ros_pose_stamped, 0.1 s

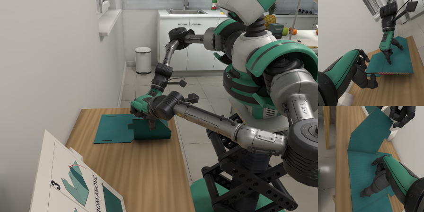R 423 -27 15, 1 0 -100, 59 80 1, 67, tips 15 -12 123, 16 96 126, 6 44 74, -10 40 66, -22 39 60. L 455 112 119, 19 -35 -92, -43 81 -40, 28, tips 17 -18 106, 16 -77 108, 6 -44 74, -10 -40 66, -21 -39 60. Base. Camera 453 824 555, -6 -88 -48, -100 6 1
right_pose: {position: {x: 0.4234, y: -0.0273, z: 0.0155}, orientation: {x: 0.312, y: 0.950, z: 0.004, w: 0.006}}
right_gripper: {position: 0.0671}
right_thumb: {thumb_x: 0.0151, thumb_y: -0.0119, thumb_z: 0.1228}
right_index: {index_x: 0.0156, index_y: 0.0965, index_z: 0.1259}
right_middle: {middle_x: 0.0059, middle_y: 0.0439, middle_z: 0.0744}
right_ring: {ring_x: -0.0102, ring_y: 0.0397, ring_z: 0.0660}
right_little: {little_x: -0.0217, little_y: 0.0387, little_z: 0.0598}
left_pose: {position: {x: 0.4548, y: 0.1119, z: 0.1193}, orientation: {x: -0.237, y: 0.950, z: -0.197, w: 0.051}}
left_gripper: {position: 0.0276}
left_thumb: {thumb_x: 0.0166, thumb_y: -0.0176, thumb_z: 0.1063}
left_index: {index_x: 0.0162, index_y: -0.0766, index_z: 0.1077}
left_middle: {middle_x: 0.0063, middle_y: -0.0439, middle_z: 0.0742}
left_ring: {ring_x: -0.0098, ring_y: -0.0400, ring_z: 0.0661}
left_little: {little_x: -0.0213, little_y: -0.0387, little_z: 0.0597}
base: {forward: 0.0000, left: 0.0000, turn_left: 0.000}

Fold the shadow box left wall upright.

right_pose: {position: {x: 0.4231, y: -0.0285, z: 0.0099}, orientation: {x: 0.313, y: 0.950, z: -0.007, w: 0.002}}
right_gripper: {position: 0.0662}
right_thumb: {thumb_x: 0.0151, thumb_y: -0.0118, thumb_z: 0.1228}
right_index: {index_x: 0.0165, index_y: 0.0950, index_z: 0.1263}
right_middle: {middle_x: 0.0058, middle_y: 0.0432, middle_z: 0.0751}
right_ring: {ring_x: -0.0103, ring_y: 0.0398, ring_z: 0.0660}
right_little: {little_x: -0.0211, little_y: 0.0387, little_z: 0.0602}
left_pose: {position: {x: 0.4560, y: 0.0838, z: 0.1332}, orientation: {x: -0.237, y: 0.950, z: -0.197, w: 0.051}}
left_gripper: {position: 0.0280}
left_thumb: {thumb_x: 0.0165, thumb_y: -0.0176, thumb_z: 0.1062}
left_index: {index_x: 0.0162, index_y: -0.0759, index_z: 0.1077}
left_middle: {middle_x: 0.0063, middle_y: -0.0439, middle_z: 0.0740}
left_ring: {ring_x: -0.0099, ring_y: -0.0400, ring_z: 0.0659}
left_little: {little_x: -0.0209, little_y: -0.0388, little_z: 0.0598}
